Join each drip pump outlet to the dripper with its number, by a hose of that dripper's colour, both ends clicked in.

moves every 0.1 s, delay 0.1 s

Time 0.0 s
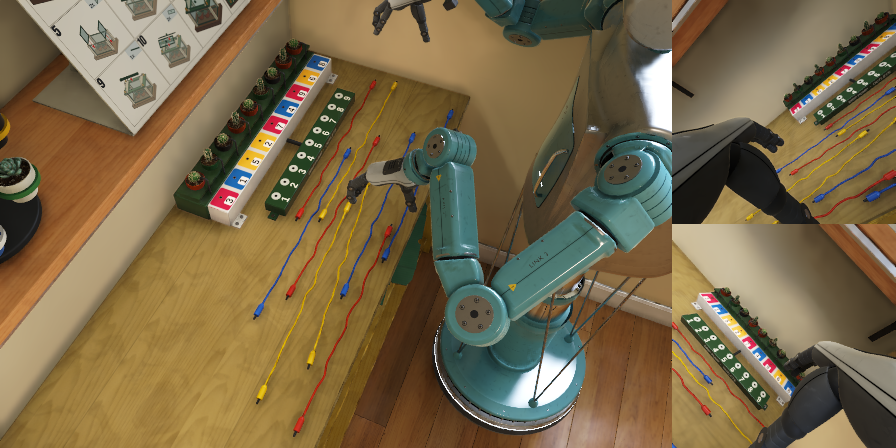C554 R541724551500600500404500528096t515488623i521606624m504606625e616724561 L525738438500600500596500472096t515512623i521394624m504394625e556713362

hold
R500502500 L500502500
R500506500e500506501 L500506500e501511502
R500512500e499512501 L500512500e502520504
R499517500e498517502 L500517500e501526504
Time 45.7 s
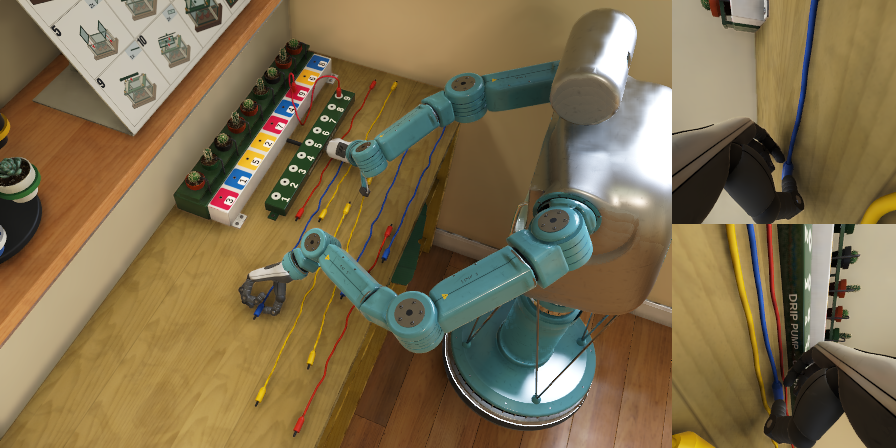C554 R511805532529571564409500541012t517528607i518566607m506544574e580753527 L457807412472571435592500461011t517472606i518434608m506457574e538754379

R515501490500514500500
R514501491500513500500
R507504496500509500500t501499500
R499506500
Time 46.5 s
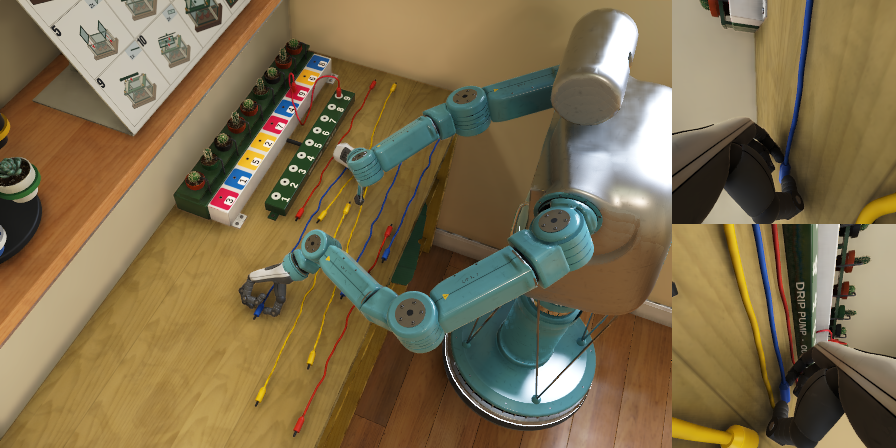C554 R517807528542571557420500560012t514528606i518566607m506544574e580753517 L457807412472571435592500460011t517472606i517434608m506457574e538754380

R498504502t506499501 Lt502501501
R497503503500504500500
R497503504500506500500t507499501
R497503503501504501500t507500501
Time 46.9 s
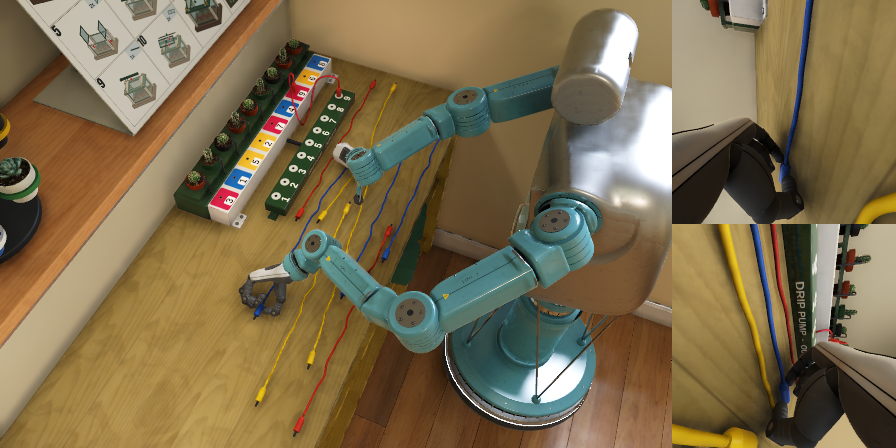C554 R517807528544571555421501562012t515527606i518566607m506544574e580752514 L457807412472571435592500460011t517472606i517434608m506457574e538754380

hold
R498504502t508501500
hold
Rt508503499 Li500501500
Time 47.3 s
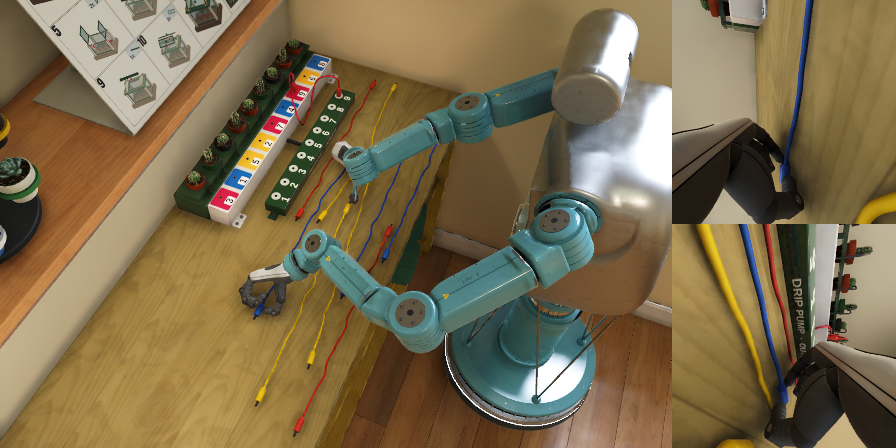C554 R517807528546571554423500564014t515526607i518566607m506544574e580751509 L457807412472571435592500460011t517472606i517434608m506457574e538754380

Rt508503499
Rt505502499i500498500 Lt501498501i500503500
Rt503501499i500496500 Lt501495500i501505500
Rt502501500i500496501 Li501505500
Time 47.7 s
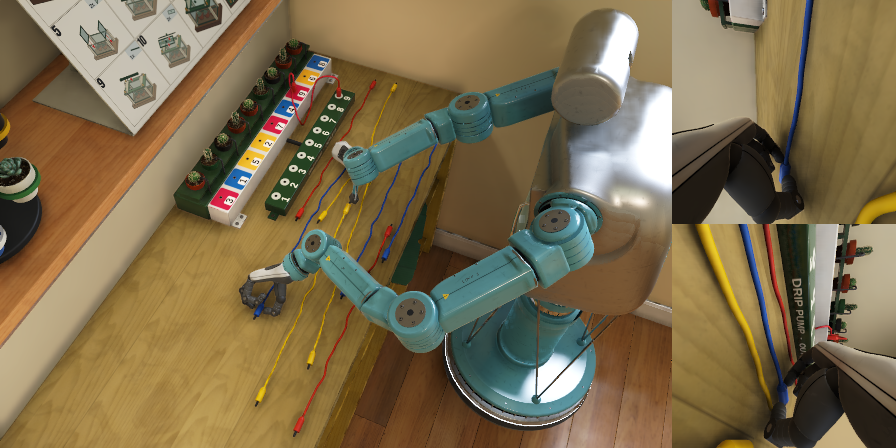C554 R517807528546571554423500564014t516526607i518566607m506544574e580751509 L457807412472571435592500460011t517471606i517435608m506457574e538754380

Ri500496501 Lt501496500i501505500
Ri501495500 Li500505500
Rt503500500i501495500 Li500505500
R499503502500500500500i501494500 Lt500498500i500505500
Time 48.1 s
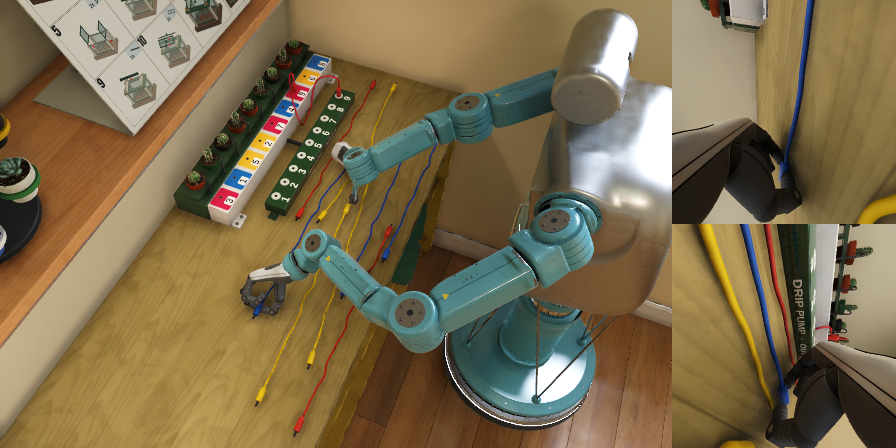C554 R517807528545571554423500564011t514526607i518561608m506544574e580751509 L457807412472571435592501460004t517467606i518440608m506457574e538754380

Ri500495500 Lt501499498i501504498
Ri500495500 Lt501491495i502510494m500500497
Ri501495500 Lt502484490i503516489
Ri501495500 Lt502482490i504517489m500500497
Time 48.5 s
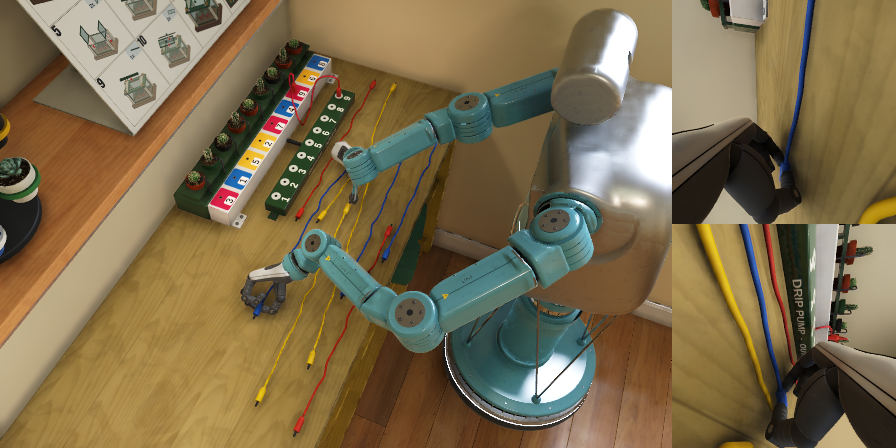C554 R517807528545571554423500564009t514526607i519555608m506544574e580751509 L457807412472571435592501460002t518466606i518442608m506457573e538754380

Ri501495499 Lt502481489i504519488m500500497
Ri501495499 Lm500500497
R500504501t503504499i500497498 Lm500500497
Rt504512495i502490493m500500497 Lm500500497
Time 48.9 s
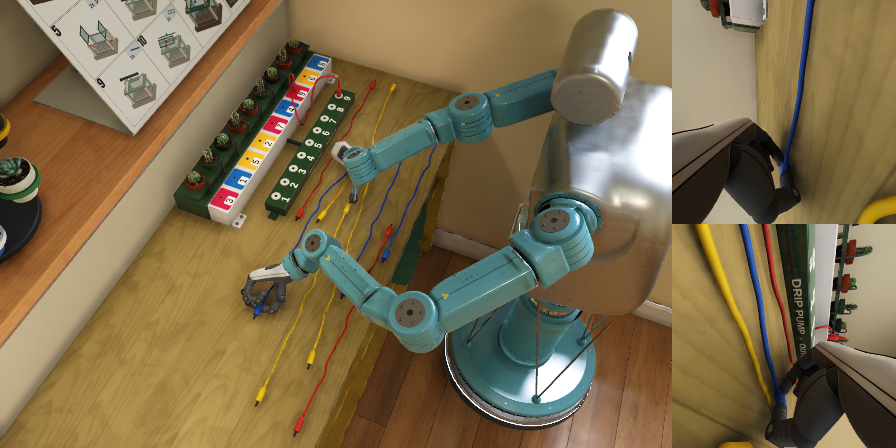C554 R517807528545571554424500564006t515526607i520551608m506544574e580751509 L457807413472571435592501460002t518466606i518442608m506456569e538754380

Rt504520491i503484487
Rt505521489i505481485m500500497 Lm500500497
Rt505521487i505479483m500500497
Rt505521487i505478482m500500497
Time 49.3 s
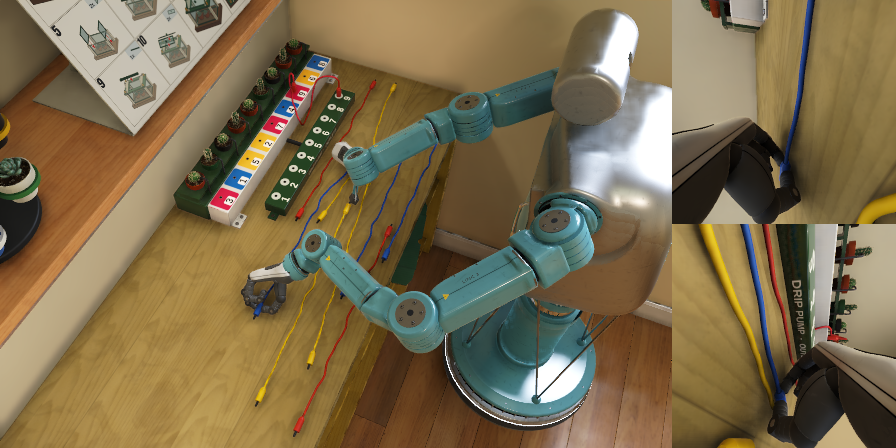C554 R517807528545571554423500564003t515530608i519553609m506544572e580751509 L457807412472571435592501460002t518466606i518442608m506456566e538754380

Rt505521486m500500497 Lm500499498
hold
Ri505477481m500500497
R499504504 L500502499
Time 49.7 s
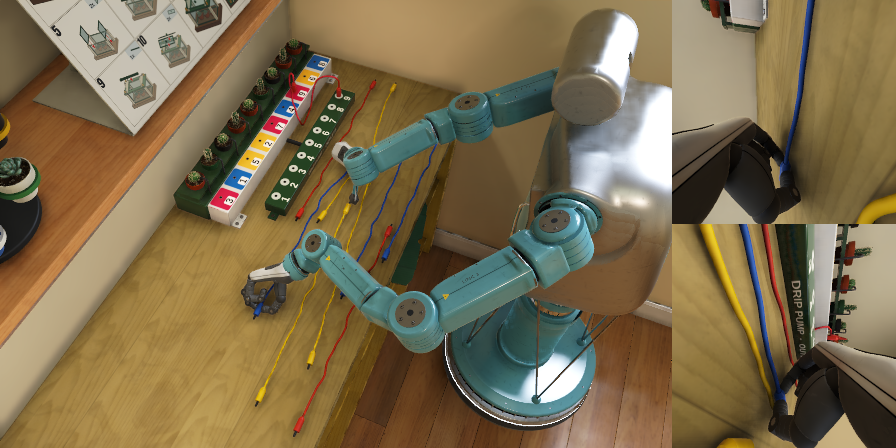C554 R517806528545571554423500564003t515531609i519554610m506544568e580751509 L457807412472571435592501460002t518466606i518442608m506456564e538754380

R499500504 L500496499
R499494503t505521485m500500497 L500487500
R499484501 L500473502503499499500t502482490i504518488m500499499
R500475499500501502500t503520486i505477481 L502463503506498499500t502486493i503514491
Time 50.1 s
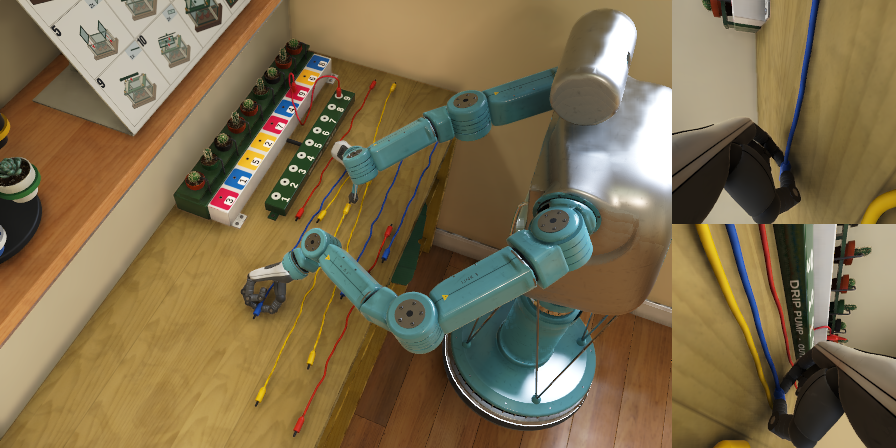C554 R516806528545571554423500564002t516531609i519554610m506544565e580751512 L457805412472571435592500460002t518466606i518442608m506455563e538753379

R500469501499504506500t502515490i504481485m500501498 L505459506510497499500t501491495i502511494m500499498e499481490
R500466505499507510500t501510493i503484489m500501498e497484527 L509460512513497498500i502510494m500500499
R499465509498508512500e497482527 L517468522515496498500t501492495
R497466512498508512500t501509493i503485490e497479523 L523478530515496498500m500500501
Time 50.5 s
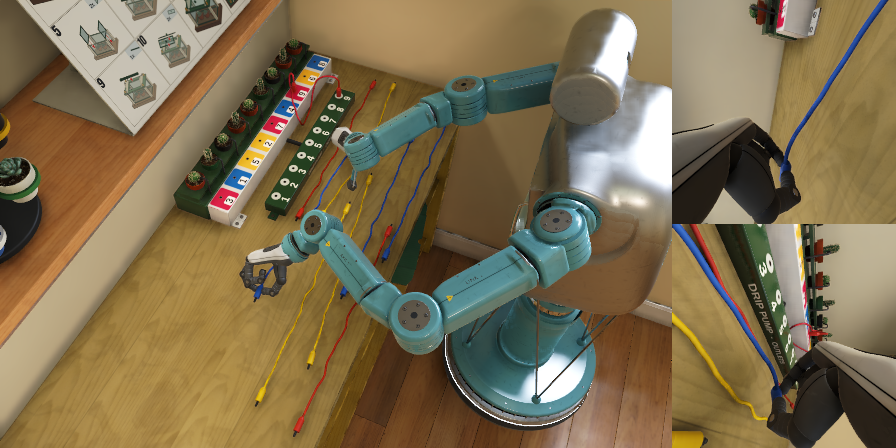C554 R516793529542575551427494568002t517532609i519553610m506545562e578746521 L460788416476580445593503464003t518466606i518442608m506454562e537746375

R495468517498509512500e498477521 L526485534514496498500t501490495
R493470521498509512500m500500501e500479519 L527489536514496498500t501491495
R492473524498508513500e501483519 L527491537515496497500t501491496
R491475525498508513500e502483518 L527491536515497497500
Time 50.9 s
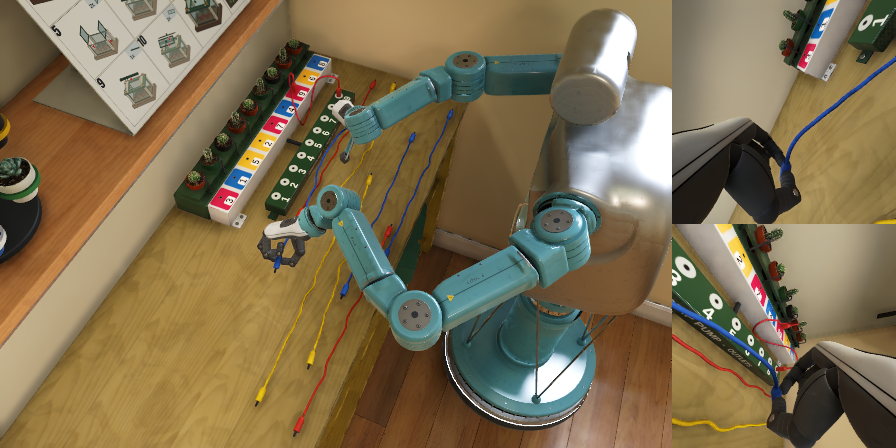C554 R514779536533584544438484577002t517532608i519553610m506545562e577737531 L471781430481591462595508471003t518466606i519442608m506454562e537745376

R491476526498508512500e502482516 L527491536514497498500
R491475526498508512500e503484514 L527491536514496498500
R491475527498508513500 L527490536514496498500
R491476526498508513500 L527491536514497498500
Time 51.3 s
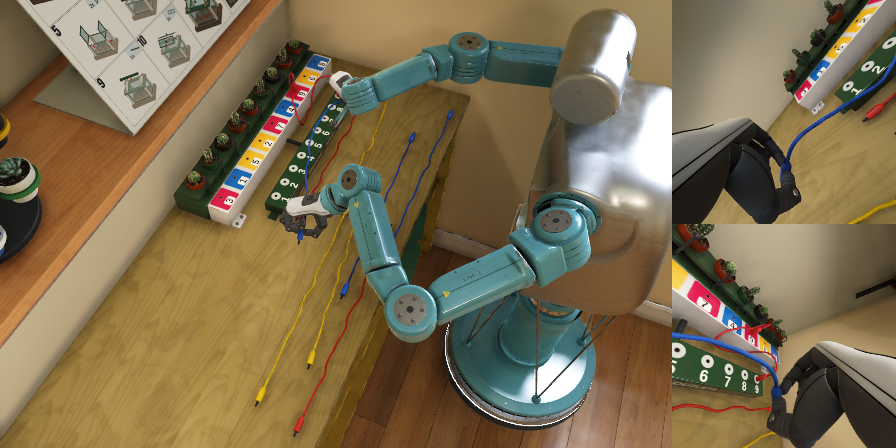C554 R510768546521590538452476584002t517532608i519553610m506545563e578730538 L483777447486597482597510478003t518466606i519442608m506454562e535747381

R491477525498508512500 L526491534514497498500
R492480523498507511500 L523492530512497498500
R496487514499504507500 L514495518507498498500
L505499507
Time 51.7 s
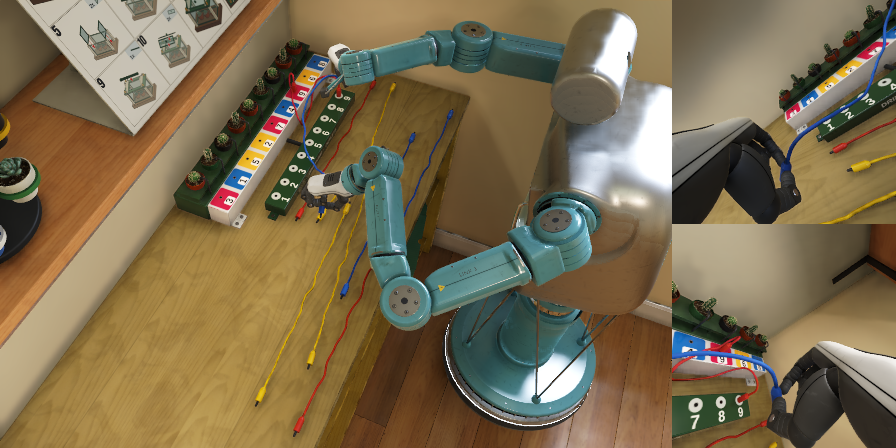C554 R506759557509594533467471590002t517532608i519553610m506545563e579726542 L495773462489599501598511485003t518466606i519442608m506454562e534751388

hold
hold
hold
hold
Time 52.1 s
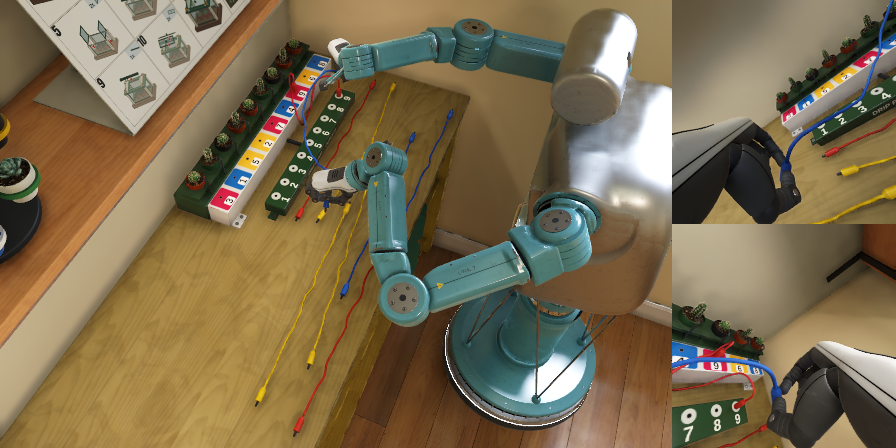C554 R505758558507594533469470590002t517532608i519553610m506545563e580725542 L496773464490599503598510485003t518466606i519442608m506454562e534751389

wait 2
R501502499500499499500
R509512495502495495500
R518523490503490491500
R522528487503487489500 L500500500
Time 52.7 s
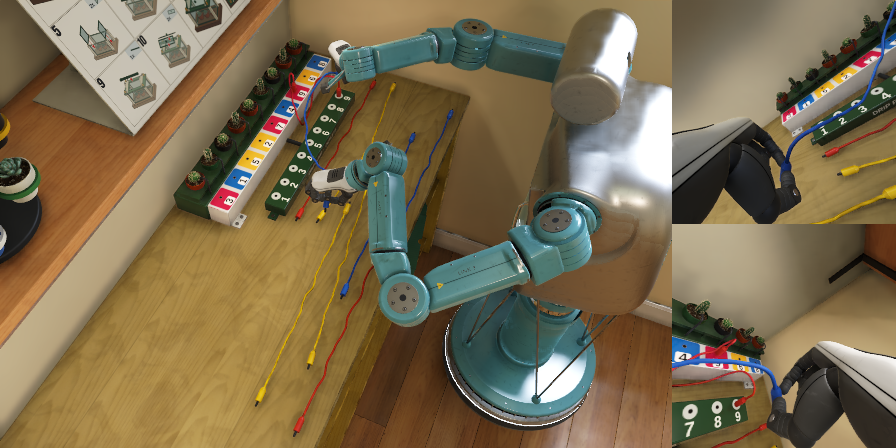C554 R507760557509593535465470589002t517532608i519553610m506545563e580726544 L496773463490599503598510485003t518466606i519442608m506454562e534751389

R523529486504486488500t501511492i504483488e509512519
R524529486504487488500t501513491i504482486
R524530486503487488500t502515489i505480484
R523530486503487488500t502517488i505478482
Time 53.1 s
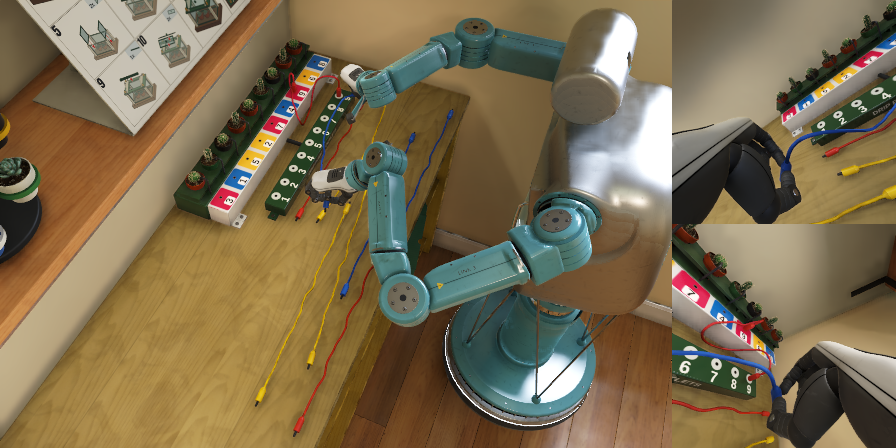C554 R517772552516589543443473578002t517532608i519553610m506545563e584732552 L496773463490599503598510485003t518466606i519442608m506454562e534751389

R523529486503487488500t502514491i505481486m500500499
R523529486503486488500t501509493i503485489
R523529486504486488500e504510505
R523530486504487488500e503509502
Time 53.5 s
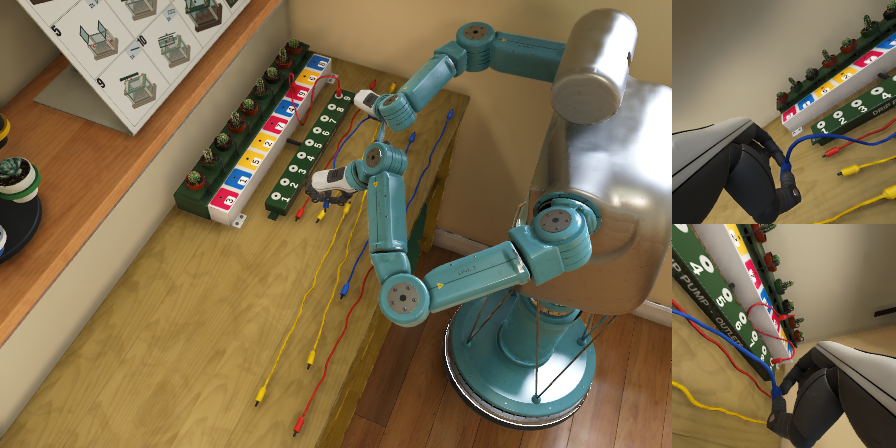C554 R527784546522583551425482563002t517532608i519553610m506545562e587739557 L496773463490599503598510485003t518466606i519442608m506454562e534751389

R521530487503487489500m500500501
R518531489503487489500
R514531491503488489500
R507526495502491492500
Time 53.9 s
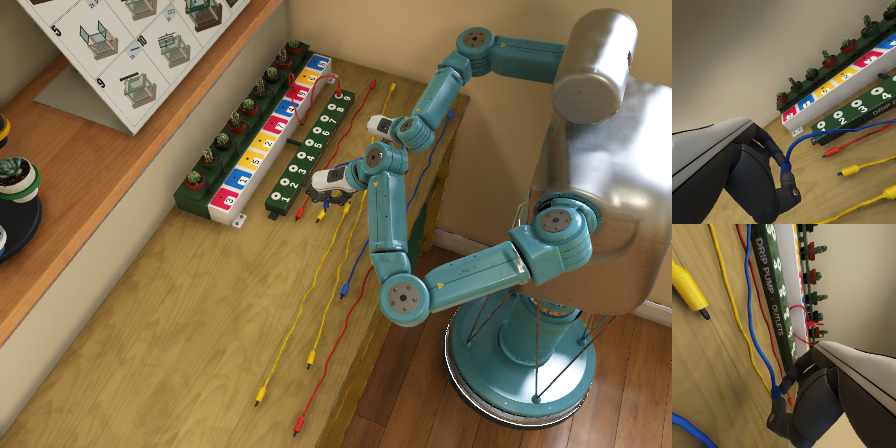C554 R537797540524576560411493545002t518532608i519554611m506545562e589743557 L496773463490599503598510485003t518466606i519442608m506454562e534751389

R502519498501494495500
R501510500501497497500
R500503500
Rt501511493i503483488
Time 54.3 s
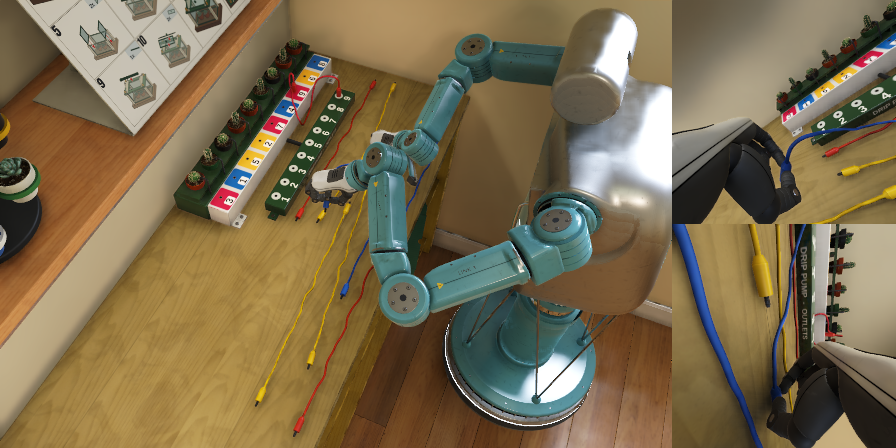C554 R539805539525572565407500536002t517532608i519554611m506545563e589747556 L496773463490599503598510485003t518466606i519442608m506454562e534751389

Rt502513492i504481486
Rt501511493i503484489
Rt500504498i501494497
Rt500499500i500501500
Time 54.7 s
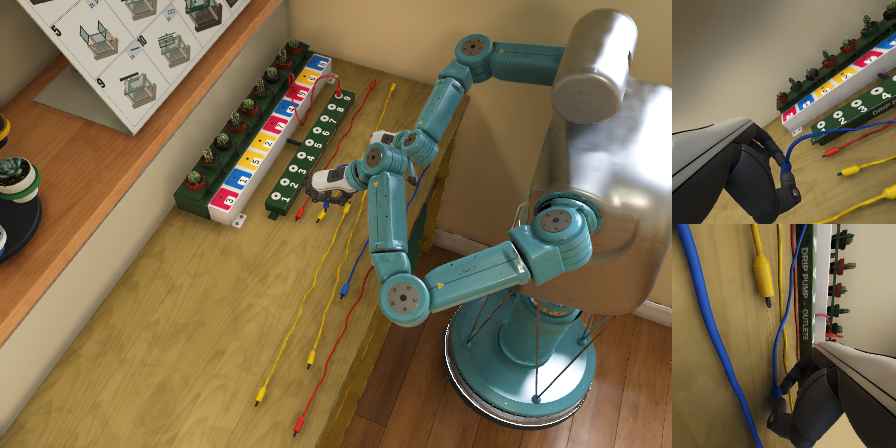C554 R539805539525572565407500536002t517532608i519553610m506545563e589747556 L496773463490599503598510485003t518466606i519442608m506454562e534751389

Rt500498500i500502500
Rt500497500i500503500
Rt500497500i500503500
Rt501494501i500507500m500500502
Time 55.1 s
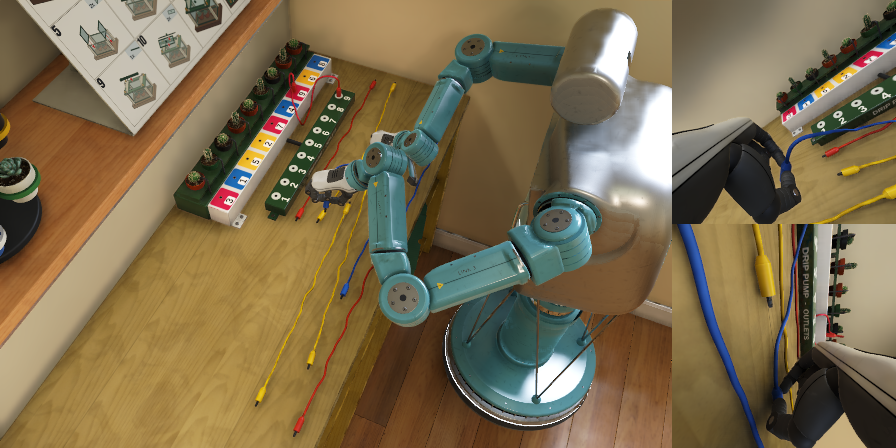C554 R539806539525572564407500536005t517531608i518555610m506545563e589747556 L496773463490599503598510485003t518466606i519442608m506454562e534751389

Rt500493499i499511498m500499506
Rt500497499i499509498m500498507
Rt500501498i499505498m500499507
Rt500504499m500500506
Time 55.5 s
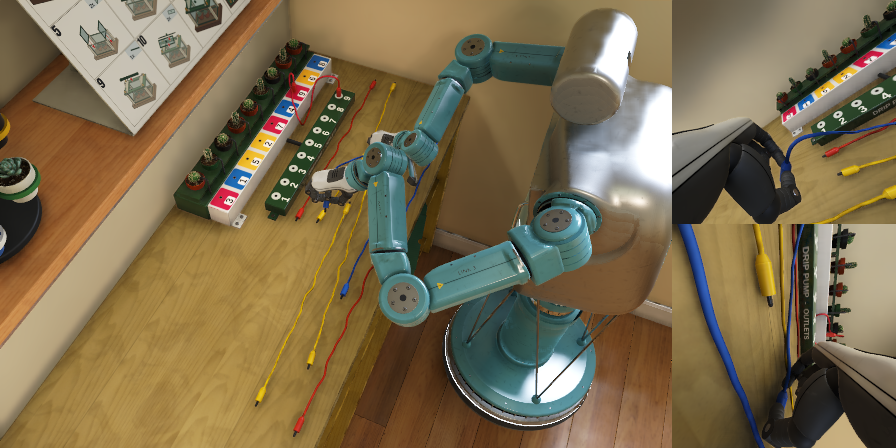C554 R539806539525572565407500536016t517524608i518565609m506544568e589747556 L496773463490599503598510485003t518466606i519442608m506454562e534751389

Ri500500499
hold
R500504501501502499500i500499500
R501508502502503499500
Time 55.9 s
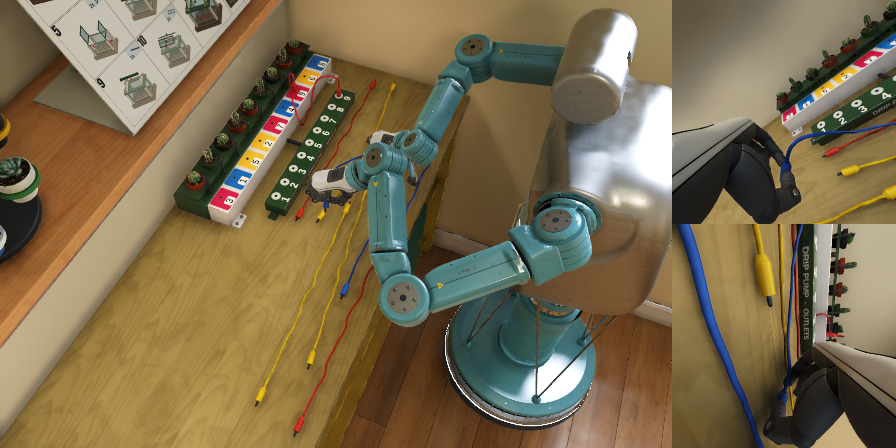C554 R539806539525572565407500536012t517527607i518566608m506544574e589747556 L496773463490599503598510485003t518466606i519442608m506454562e534751389

R501507501
Rm500500501
Rt501500500
hold
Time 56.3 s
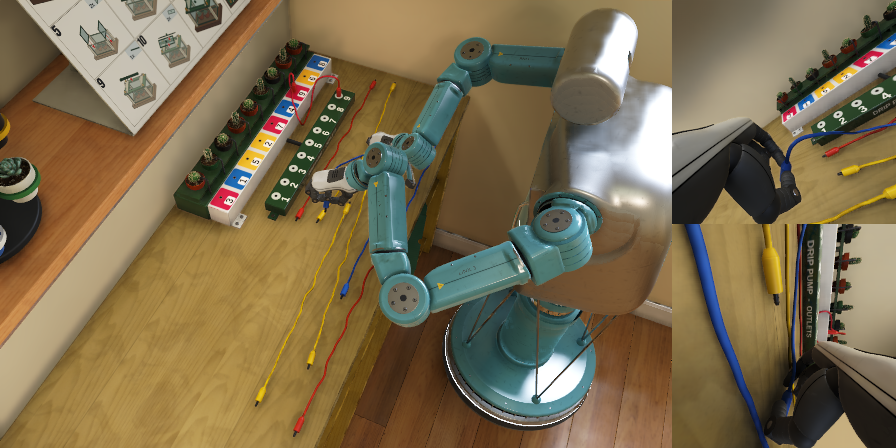C554 R539807540527571565408500539012t517528606i517566608m506544574e589748555 L496773463490599503598511485003t518466606i519442608m506454562e534751389

R501501501
R501490500e498491502
R500477500t501500500
R499470498500501500500
R499473497
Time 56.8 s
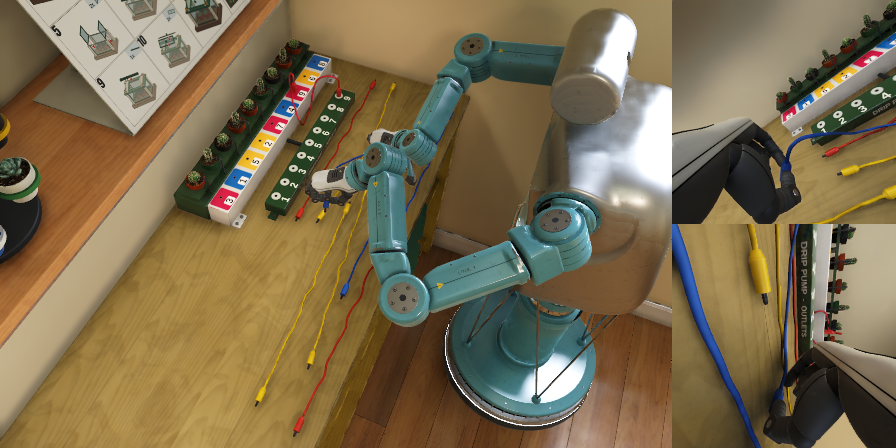C554 R539803540527571565408500539012t517528606i517566608m506544574e588745556 L496773464490599503598510485003t518466606i519442608m506454562e534751389

R499483498
hold
hold
hold
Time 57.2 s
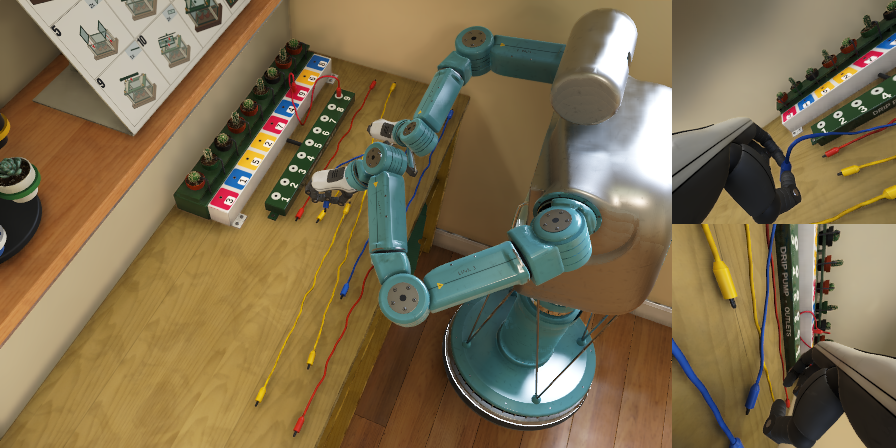C554 R539795539528571565408500539012t518528606i517566608m506544574e588741556 L496773463490599503598510485003t518466606i519442608m506454562e534751389

hold
R500503501500507500500
R500506503500514500500e494504488
R501507503500517500500e492498486
R501505504500517500500e491493485
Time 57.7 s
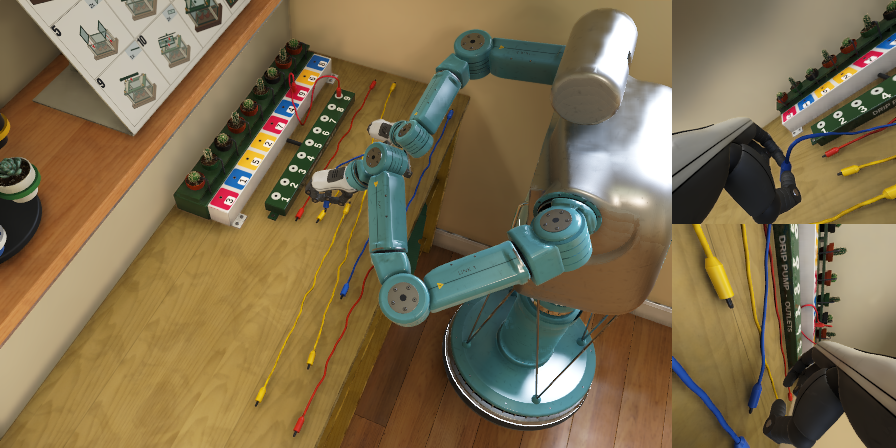C554 R539796539535571562413500549012t518528606i517566608m506544574e587743554 L496773463490599503598510485003t518466606i519442608m506454562e534751389

R500505504500517500500e491493485
R500506503500517500500e492495484
R501506503500517501500e493497485
R501505504500517501500e494498485 Lt500492496
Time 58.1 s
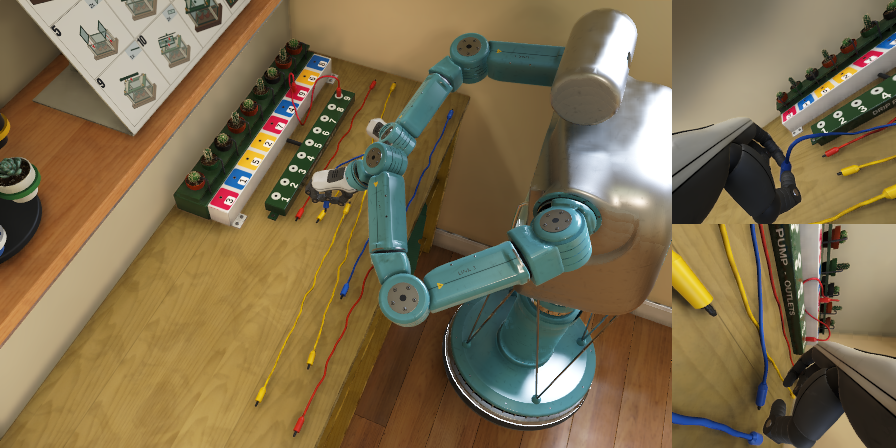C554 R540799541549571551428500569012t518528606i517566608m506544574e583740547 L496773463490599503598510485003t518466606i519442608m506454562e534751389

R501506504500517500500e494500485
R500506503500517500500e495502484
R500507503500517500500e495504484
R501506503500517500500e496505483
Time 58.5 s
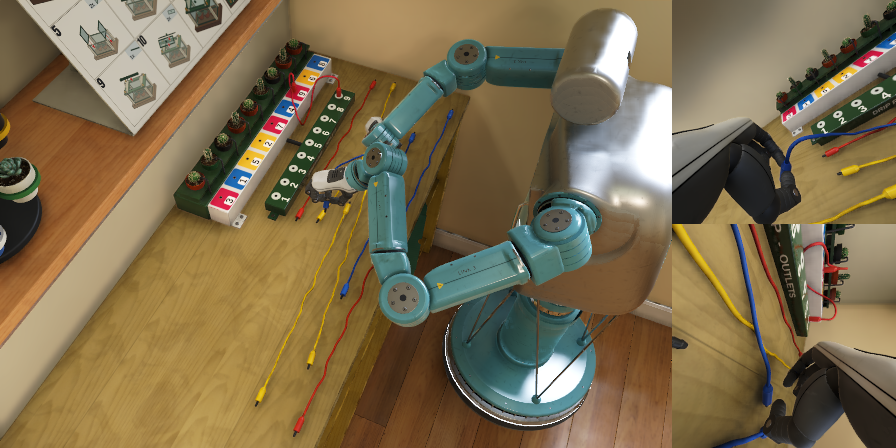C554 R541801542560571536449500586012t518528606i517566608m506544574e580740541 L496773463490599503598510485003t518466606i519442608m506454562e534751389

R501507502500517500500e497506481
R501507501500516500500e497507480
R500510501500510500500e499510484
R500512501500504500500e501511490
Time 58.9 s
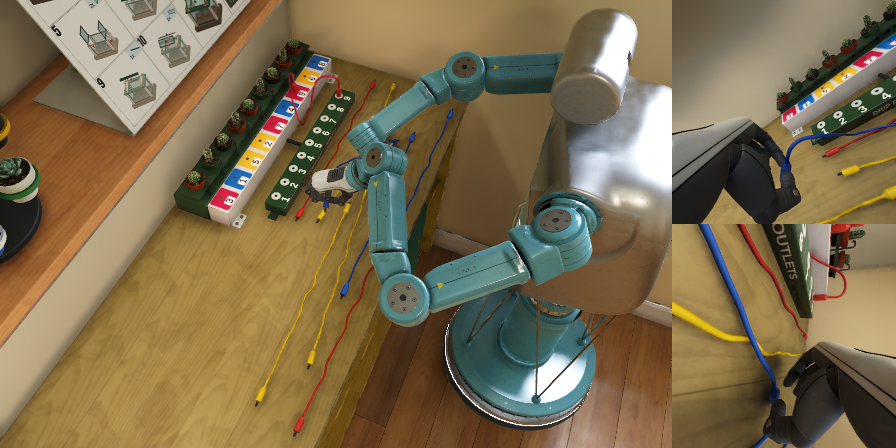C554 R541804542568571520472500596012t518528606i517566608m506544574e579743533 L496773463490599503598510485003t518466606i519442608m506454562e534751389

R500508500
R500503500
hold
hold
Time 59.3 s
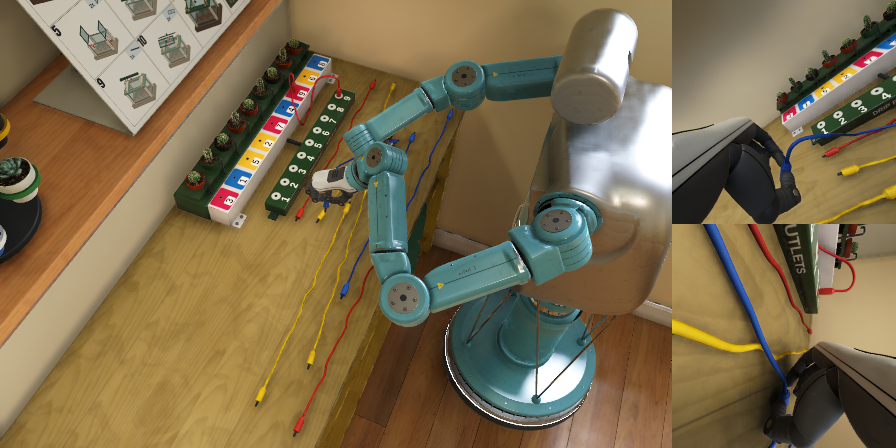C554 R541807542569571517476500597011t517528606i517566608m507544574e579745530 L496773463490599503598511485003t518466606i519442608m506454562e534751389

Rt500505501i500495500
hold
Ri501495500
Rt501502500i501495500
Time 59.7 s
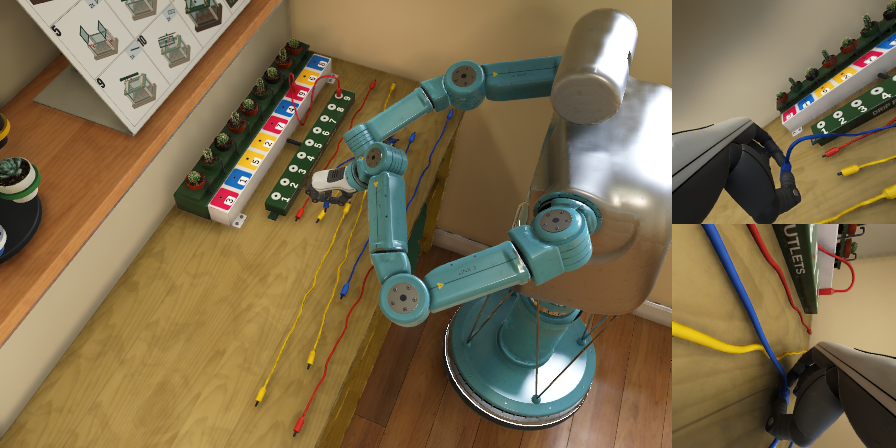C554 R541807542568571517476500597006t517532607i518563608m507544574e579745530 L496773463490599503598510485003t518466606i519442608m506454562e534751389

Ri501495500
Rt501501500i501495500
Rt501502500i501495500
Rt501499500i500499500
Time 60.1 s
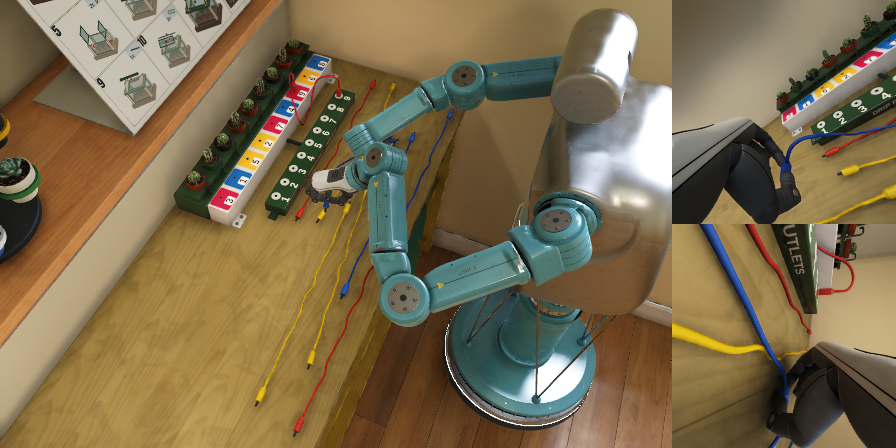C554 R541807542568571517476500597004t517533607i518560608m507544574e579745530 L496773463490599503598510485003t518466606i519442608m506454562e534751389

Rt501506496i501493496m500500498
Rt502514492i503486491m500500497
Rt503519489i504482488m500500497
Rm500500497
